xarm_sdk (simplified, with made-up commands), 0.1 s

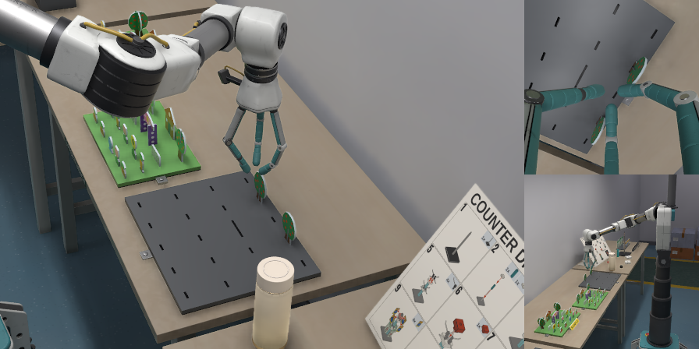R 618 -289 117, 0 0 -100, 99 -10 0, 19, tips 0 -16 199, 13 8 199, -14 8 200. Base. Camera -99 -1442 1124, 43 67 -60, 86 -50 5
arm.set_servo_cartesian([617.8, -288.6, 117.4, 179.7, -0.2, 84.1])
arm.set_gripper_position(90)
arm.move_thumb(0.0, -16.3, 199.3)
arm.move_index(13.0, 7.5, 199.0)
arm.move_middle(-13.6, 7.7, 199.8)
base.move(0.0, 0.0, 0.0)

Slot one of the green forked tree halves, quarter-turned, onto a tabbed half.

arm.set_servo_cartesian([633.2, -357.4, 106.7, 179.6, -0.1, 84.1])
arm.move_thumb(0.0, -16.3, 199.2)
arm.move_index(13.2, 7.5, 199.0)
arm.move_middle(-13.6, 7.6, 199.8)
